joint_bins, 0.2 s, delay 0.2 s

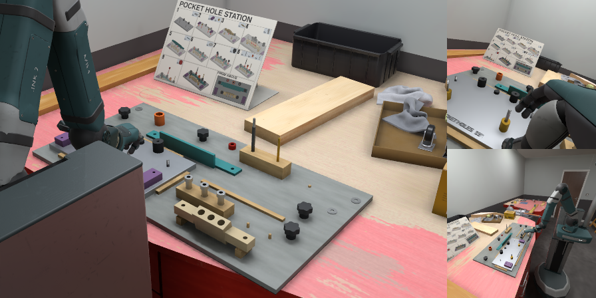R joints 65 26 142 -44 30, 286 -415 112, 43 -20 -88, 1 -97 22, 46, tips 15 17 124, 24 77 125, 6 77 125. Torso joints 753. Base. Camera -613 293 779, 55 -67 -50, -77 -64 1

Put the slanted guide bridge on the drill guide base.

128 128 128 128 128 121 128 128 128 128 128 128 128 128 128 128 80 128 128
